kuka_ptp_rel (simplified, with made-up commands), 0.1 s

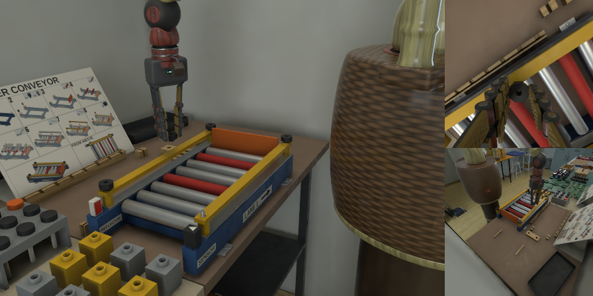R joints -31 30 40 83 -1 26 40, 522 291 164, 1 0 -100, -14 -99 0, 29. Torso joints 415. Base. Camera -318 766 487, 74 -56 -36, -61 -79 -2

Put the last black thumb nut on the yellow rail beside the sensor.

PTP_REL {A1 -1.95, A2 -1.41, A3 0.91, A4 1.88, A5 0.14, A6 -1.42, A7 0.06}
GRIP(0.0)
